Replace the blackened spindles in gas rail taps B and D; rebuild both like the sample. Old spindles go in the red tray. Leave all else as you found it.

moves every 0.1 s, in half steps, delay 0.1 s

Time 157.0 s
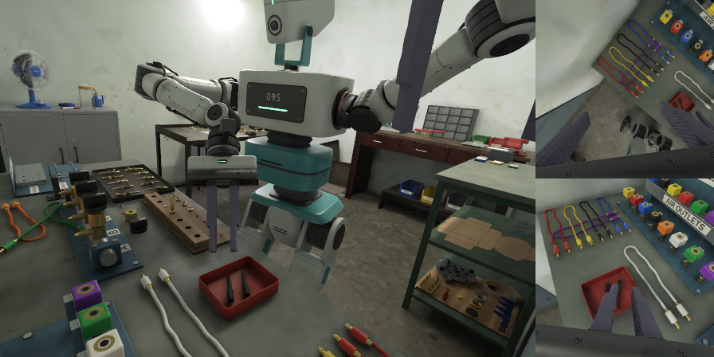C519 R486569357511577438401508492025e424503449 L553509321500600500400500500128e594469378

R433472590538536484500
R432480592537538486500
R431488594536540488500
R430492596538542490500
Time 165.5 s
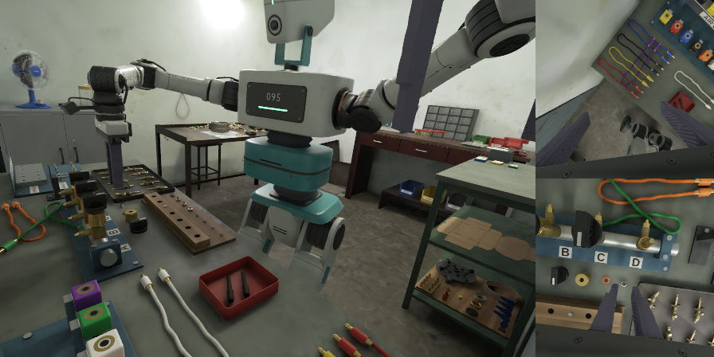C519 R405575428500600500434500575025e396501502 L553509321500600500400500500128e595469378

R500520500
hold
hold
hold
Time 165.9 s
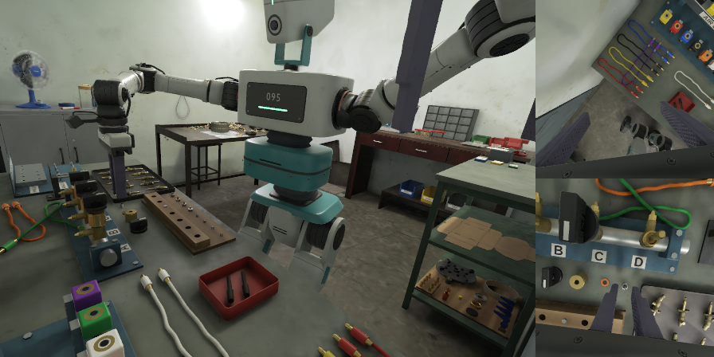C519 R406580428500600500434500575025e395503502 L553509321500600500400500500128e595469378

R500508500
R500518500
R498530499
R499534497
R500528500
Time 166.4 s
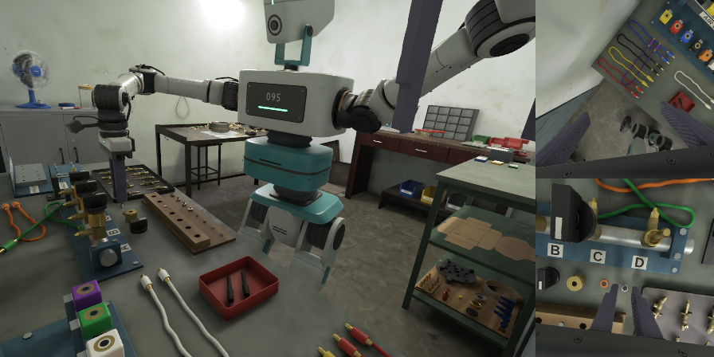C519 R405584428500600500434500575025e395505502 L553509321500600500400500500128e595469378

R500516500500500500476
R500510500
hold
hold
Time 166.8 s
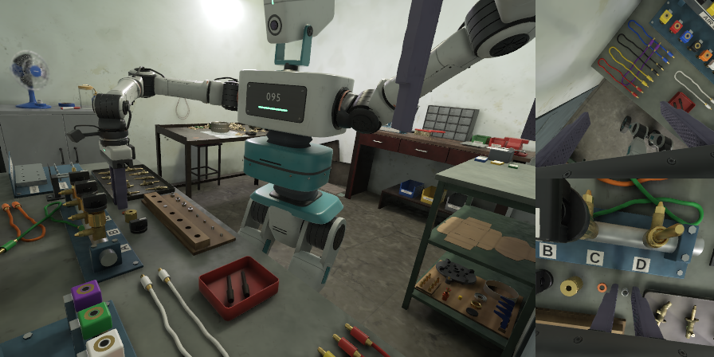C519 R406588428500600500434500575025e395507501 L553509321500600500400500500128e595469378

hold
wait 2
R500486500
R498470499
R496444499
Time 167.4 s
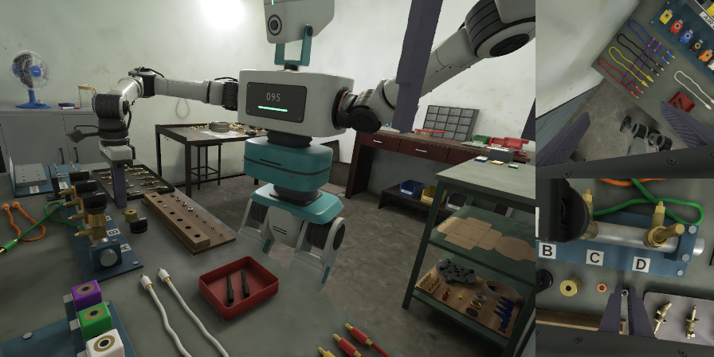C519 R405587428500600500434500575011e395506501 L553509321500600500400500500128e595469378

R494422498
R487408495e505458504
R476404491e507460494
R461408484e508466484
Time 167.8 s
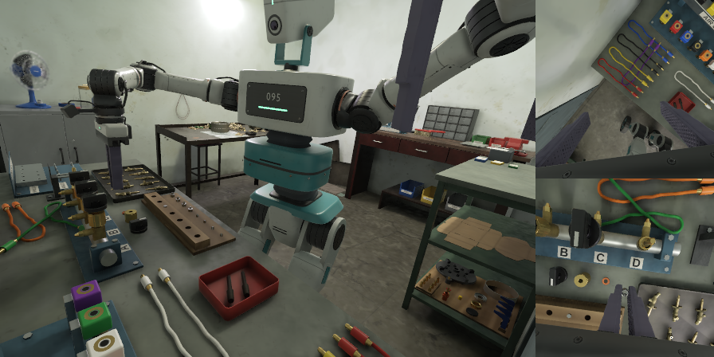C519 R404572427500600500434500575011e396500502 L553509321500600500400500500128e595469378

R448420474
R435444463
R430472457
R447498465
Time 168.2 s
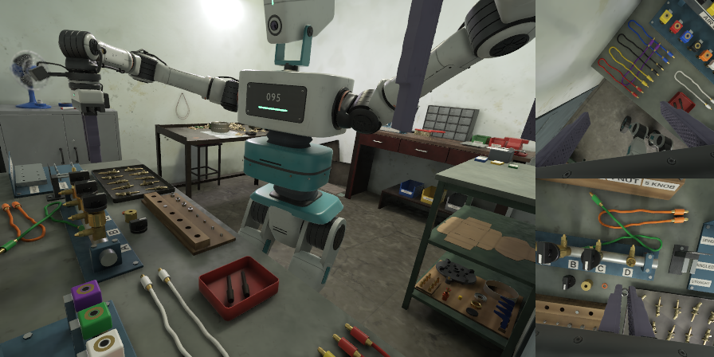C519 R393554422501600500434500575011e398494496 L553509321500600500400500500128e594469378

R470516478
R486514491
hold
R500502500
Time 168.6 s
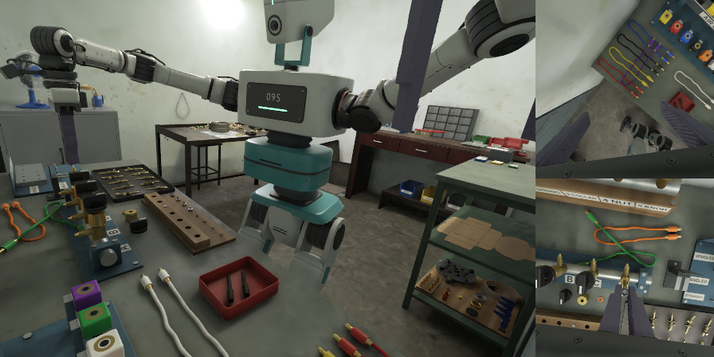C519 R385555417501600500434500575011e399495490 L553509321500600500400500500128e595469378

hold
hold
hold
R500506500
R499512502
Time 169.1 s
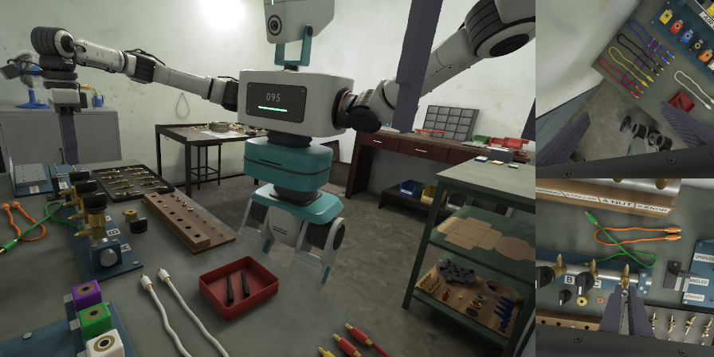C519 R385555417500600500434500575011e399495490 L553509321500600500400500500128e594469378

R499514502
R500514500
hold
hold
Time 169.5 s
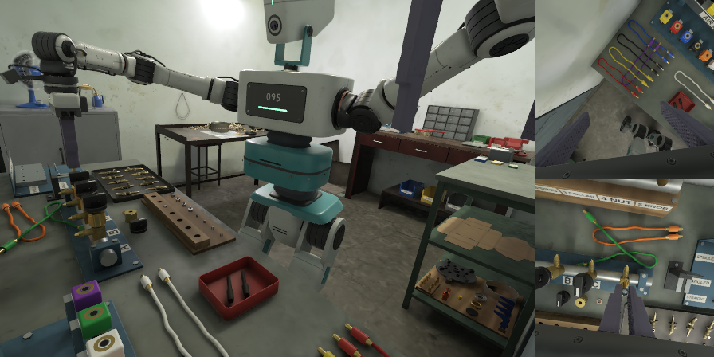C519 R385558417500600500434500575011e399496490 L553509321500600500400500500128e594469378

R500500500
hold
R500502500
R500516500
R498530499
R498538499
